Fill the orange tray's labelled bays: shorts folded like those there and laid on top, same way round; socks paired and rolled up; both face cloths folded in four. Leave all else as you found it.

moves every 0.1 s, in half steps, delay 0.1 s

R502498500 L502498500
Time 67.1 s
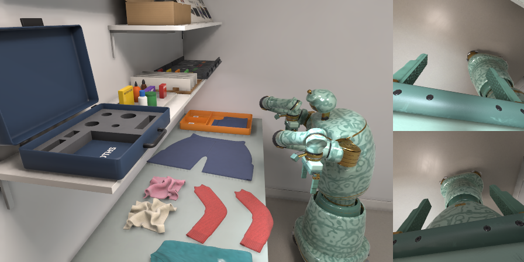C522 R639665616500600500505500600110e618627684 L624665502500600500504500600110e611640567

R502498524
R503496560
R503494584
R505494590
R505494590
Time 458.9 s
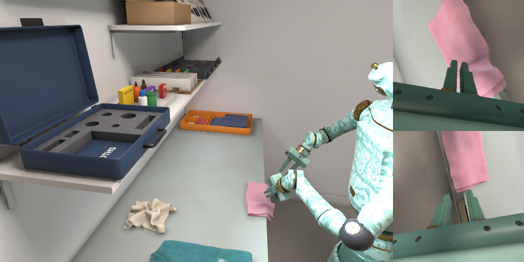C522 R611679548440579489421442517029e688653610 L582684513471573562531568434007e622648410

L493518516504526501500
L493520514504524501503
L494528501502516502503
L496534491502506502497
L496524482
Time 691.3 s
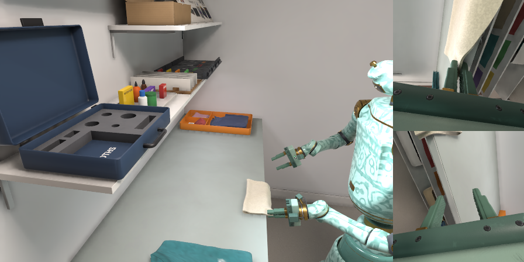C522 R612687588413547513454412512052e724657615 L581697496405521521521598495006e677676427

R540522574511508526500
R536522566509508525500
R523514542507506515500
R509506514
R500500502
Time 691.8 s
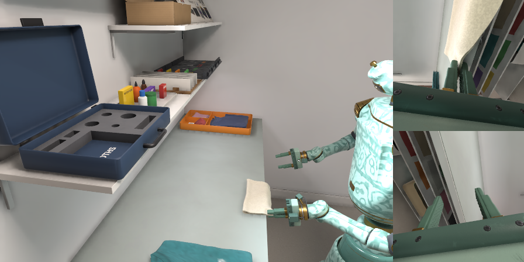C522 R620692601407531520469405507060e738656611 L581697496405521521521598495006e677676427

hold
L500498502498500500500
L503496504489502504500
L503492505479504508500
L503490505474504511500
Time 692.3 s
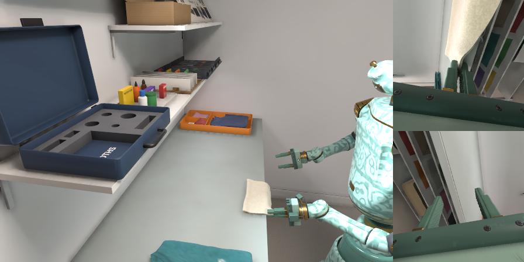C522 R620692601407531520470405507060e738656610 L581697497404520521517598487006e676676427

L503490505474504511500
L503490505474504511500
L503490505474506511500
L503490505474506511500
L503492505473504510500
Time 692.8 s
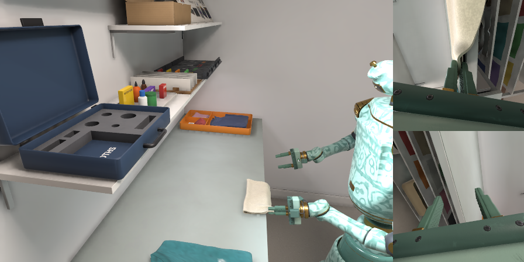C522 R620692601407531520470405507060e738656610 L582694498403514521506593463006e674676426

L503492505471502510500
L501490504471504510500
L501490504473504510500
L501492504473504510500
L501492506473504510500
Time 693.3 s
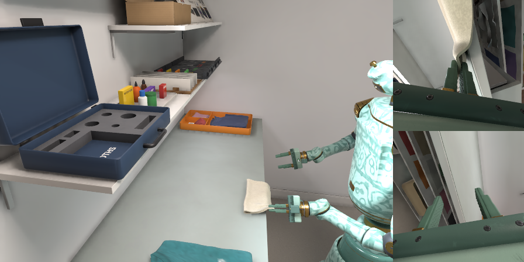C522 R620692601407531520470405507060e738656610 L582692500403510520496580441006e672676426

L501490506473504510500
L503490505473502510500
L503490505473502510500
L502490508471502510500e483496497
L502490510471502508500
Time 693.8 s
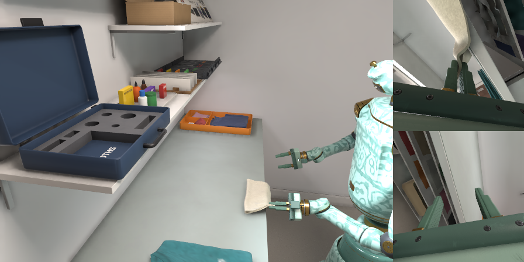C522 R620692601407531520470405507060e738656610 L583690501402506520488562423006e669675426

L502490510473502508500
L502490510473502508500
L502490510471502510500
L502490512471502510500
L502490512473502508500
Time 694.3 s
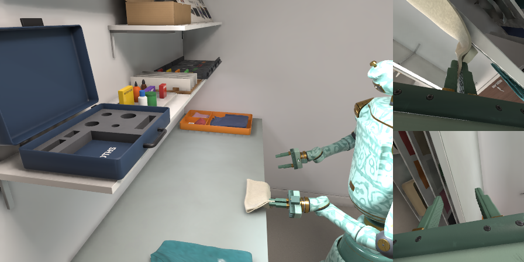C522 R620692601407531520470405507060e738656610 L583687504402503520483538409006e666675427

L502490512473502508500
L502490510473502508500
L502490510473502510500
L504490511471502510500
L503490514471500508500
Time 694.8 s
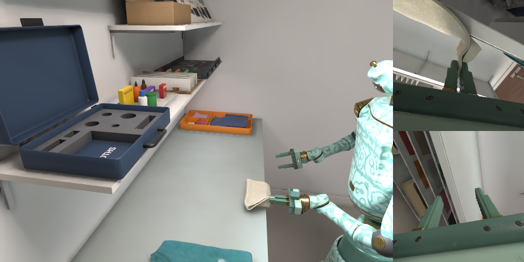C522 R620692601407531520470405507060e738656610 L584685507402501521479512403006e664674428

L502484518475500507500
L501480524477502509500
L500476531481502508500
L501472536483500508500
L500468539483500508500
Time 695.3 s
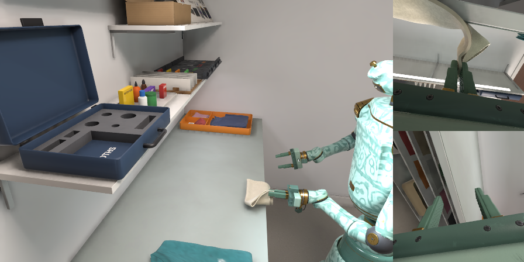C522 R620692601407531520470405507060e738656610 L584679514402497521479491403006e661675434

L499470537483500506500
L500480522491500504500
hold
hold
hold
L500500500
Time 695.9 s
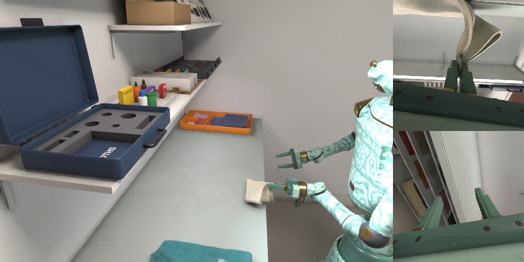C522 R620692601407531520470405507060e738656610 L584675519402496521480483404006e659675438

hold
L500498508492500502500
L501496524483500506500
L504492538475498507500
L505490542473498508500
L504494540473500508500
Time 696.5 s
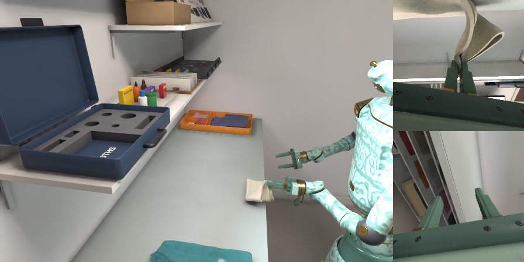C522 R620692601407531520470405507060e738656610 L585674524402495521481472406006e658674442

L503498536473500508500
L504500532473500506500
L508504527473498506500
L507508525475498505500
L507508525475500505500
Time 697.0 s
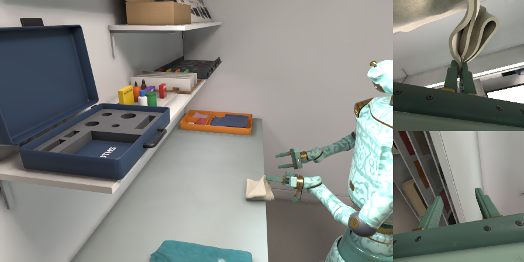C522 R620692601407531520470405507060e738656610 L586674533402493521486448416006e656674451

L507508523473500506500
L509510525473498506500
L509512523472498504500
L508512521472500504500e492494520
L508514519473500506500e491494518
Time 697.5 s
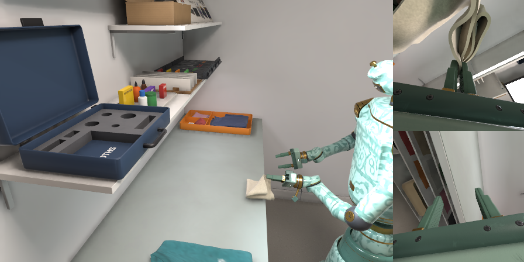C522 R620692601407531520470405507060e738656610 L588677540402493521490428432006e655673457

L508514519473498506500e496494521
L508514521473498506500
L508514521473500506500
L508514519472500504500
L508514519474498503500
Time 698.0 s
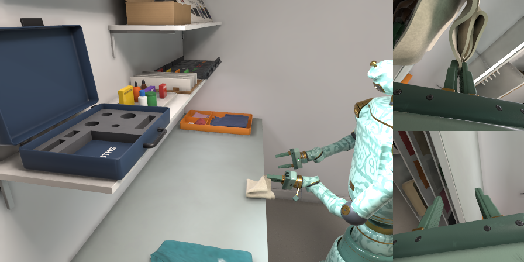C522 R620692601407531520470405507060e738656610 L590681546403493521497411455006e654671464

L507510515480498504500
L504504507490500502500
hold
hold
hold
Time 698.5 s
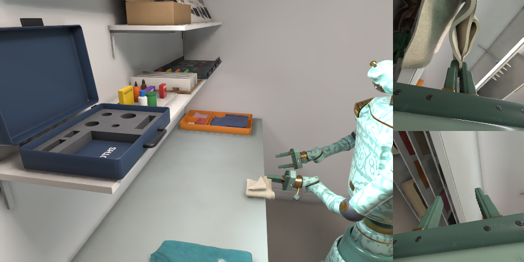C522 R620692601407531520470405507060e738656610 L591683548403493521499406465006e655670466

hold
L503508504492500502500
L508516509484500501500
L508518511480498500500
L508516511480498500500
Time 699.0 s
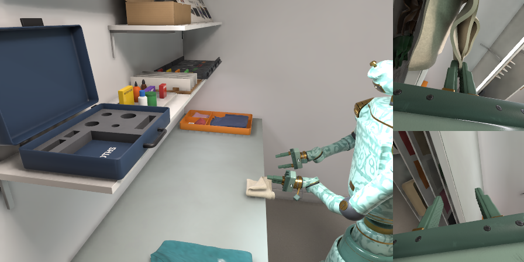C522 R620692601407531520470405507060e738656610 L592686550402495521500403474006e655670469

L509516513482500502500
L508518511482500500500
L508518509482500500500
L509520506482500500500
L507522505481500498500
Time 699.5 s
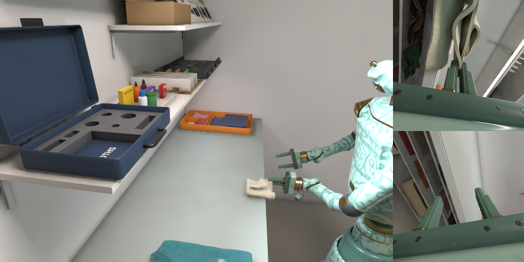C522 R620692601407531520470405507060e738656610 L594691552402497521501400492006e657669472

L507520505481500498500
L505512503e495496505
L502504500496500499500
hold
hold
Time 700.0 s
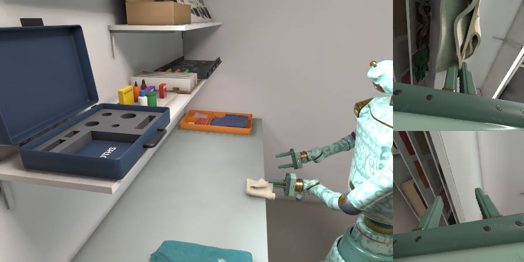C522 R620692601407531520470405507060e738656610 L595694553402500521500400500006e657668474

hold
hold
R477482499495500487490
R454466495492500473480
R446462495493498467500
R450464494495498464490
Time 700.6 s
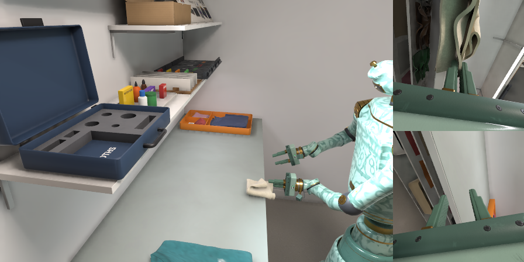C522 R612686601413546519456411511040e725652620 L595694553402500521500400500006e657668473

R452462494495500464500 L502498500
R452462487493500465493
R454472466491498467500
R458484445491498467493
R462488434493500467500
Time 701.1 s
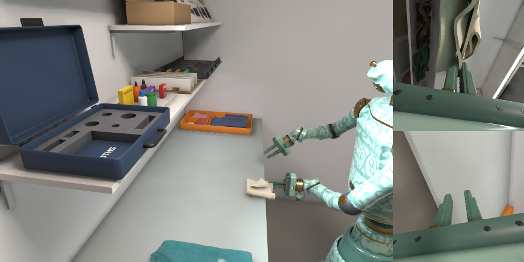C522 R600679596429569515433428515016e705652622 L595694553402500521500400500006e657668473

R462488434493500467494
R462486434493500467500
R462486434493500467496
R462486434493500467500
R464486434494500469495
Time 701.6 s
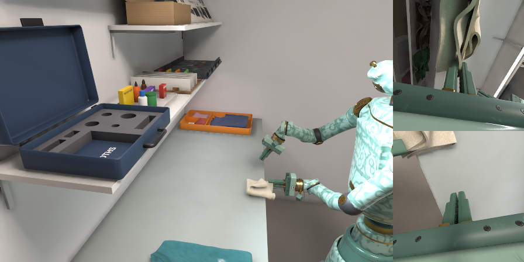C522 R589676578454588510414453519002e675655609 L595694553402500521500400500006e657668473

R469490431494500471500
R477496427494500471500e429476433
R486506423495500475500e443480432
R494512422495500476500e454482436
R498516421495500476500
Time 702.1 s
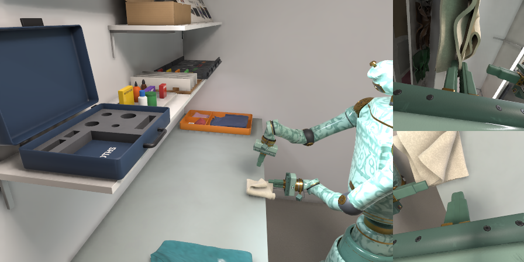C522 R582676556481598504404481521000e652647588 L595694553402500521500400500006e657668474

R498516421495500476500
R496514419496500478500
R498516421496500480500
R505524425496500489500
R511530434
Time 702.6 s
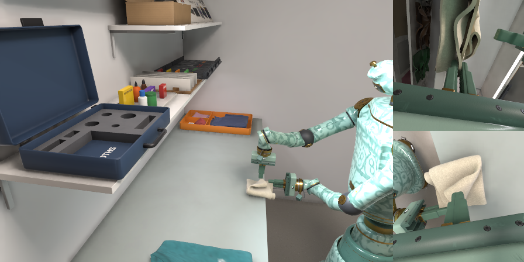C522 R581680537499600500402499522000e644642574 L595694553402500521500400500006e657668474

R508522460
R503508485
R502500500500500500500
hold
hold
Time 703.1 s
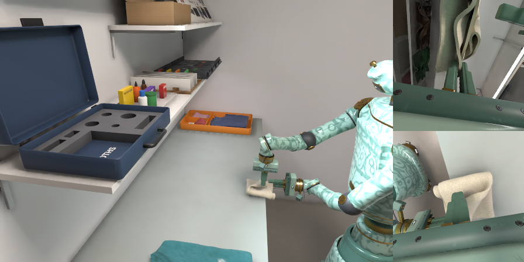C522 R583684530500600500402500522000e644643567 L595694553402500521500400500006e657668473

R502508500
R502516502
R505520503
R505518503
R505518503
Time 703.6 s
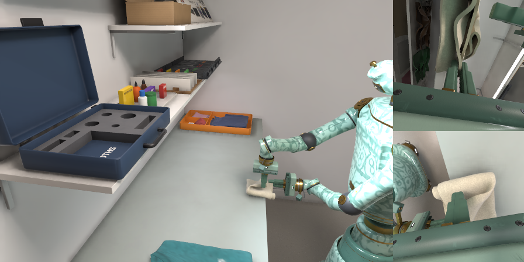C522 R583687531500600500402500522000e644644568 L595694553402500521500400500006e657668473

R503518504
R502518502500498500500
R504518501
R505518503
R506516507
